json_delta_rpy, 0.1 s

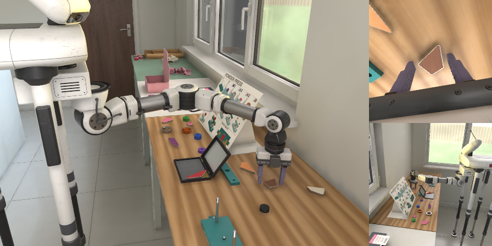R 804 -251 20, 0 -1 -100, 89 -45 0, 63. Base. Camera 205 -1015 617, 31 87 -38, 94 -34 0

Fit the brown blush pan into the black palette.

{"arm": {"grip": 0.37}}
